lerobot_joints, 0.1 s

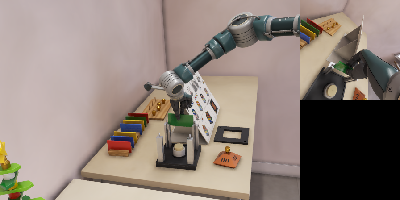R joints 67 79 -98 67 66 -89 136, 318 -679 166, -7 -6 -100, -78 -62 9, 2, tips 15 37 124, 23 54 126, 6 55 126, -10 43 56, -22 42 51. Torso joints 864. Base. Camera 1003 311 714, -46 -81 -36, -85 52 -9
{"j1.pos": 66.9, "j2.pos": 79.2, "j3.pos": -97.8, "j4.pos": 66.5, "j5.pos": 66.0, "j6.pos": -88.9, "j7.pos": 136.1, "grip.pos": 2, "thumb_x.pos": 14.9, "thumb_y.pos": 37.4, "thumb_z.pos": 124.5, "index_x.pos": 23.5, "index_y.pos": 53.8, "index_z.pos": 125.7, "middle_x.pos": 6.2, "middle_y.pos": 55.0, "middle_z.pos": 125.6, "ring_x.pos": -10.1, "ring_y.pos": 43.4, "ring_z.pos": 55.8, "little_x.pos": -21.8, "little_y.pos": 41.8, "little_z.pos": 50.6, "t1.pos": 864.4, "forward.pos": 0.0, "left.pos": 0.0, "turn_left.pos": 0.0}

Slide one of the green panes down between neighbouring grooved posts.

{"j1.pos": 65.4, "j2.pos": 77.9, "j3.pos": -98.0, "j4.pos": 65.0, "j5.pos": 66.5, "j6.pos": -87.4, "j7.pos": 136.6, "grip.pos": 0, "thumb_x.pos": 16.9, "thumb_y.pos": 45.9, "thumb_z.pos": 122.0, "index_x.pos": 23.0, "index_y.pos": 49.1, "index_z.pos": 123.9, "middle_x.pos": 5.7, "middle_y.pos": 51.5, "middle_z.pos": 124.2, "ring_x.pos": -10.2, "ring_y.pos": 43.7, "ring_z.pos": 55.6, "little_x.pos": -21.4, "little_y.pos": 41.8, "little_z.pos": 50.6, "t1.pos": 864.4, "forward.pos": -0.1, "left.pos": -0.2, "turn_left.pos": 0.0}
